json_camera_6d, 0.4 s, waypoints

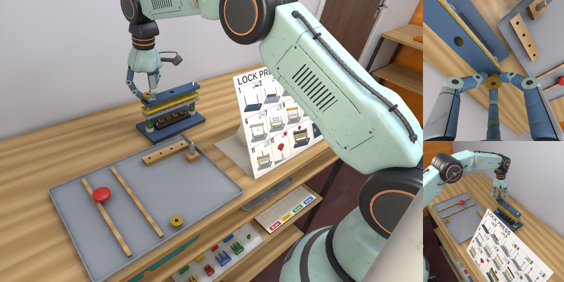R -193 -140 859, -8 76 65, -48 54 -69, 24, tips 0 -20 146, 17 10 146, -17 10 146. Base. Camera 612, 9 -76 -64
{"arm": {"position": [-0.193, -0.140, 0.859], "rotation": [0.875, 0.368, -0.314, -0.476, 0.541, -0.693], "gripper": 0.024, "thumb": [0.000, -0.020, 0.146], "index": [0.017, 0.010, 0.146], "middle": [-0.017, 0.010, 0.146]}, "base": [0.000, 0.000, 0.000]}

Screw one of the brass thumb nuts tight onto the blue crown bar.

{"arm": {"position": [-0.192, -0.139, 0.859], "rotation": [0.235, 0.645, -0.727, -0.968, 0.091, -0.233], "gripper": 0.009, "thumb": [0.000, -0.013, 0.143], "index": [0.008, 0.005, 0.142], "middle": [-0.007, 0.004, 0.141]}, "base": [0.000, 0.000, 0.000]}
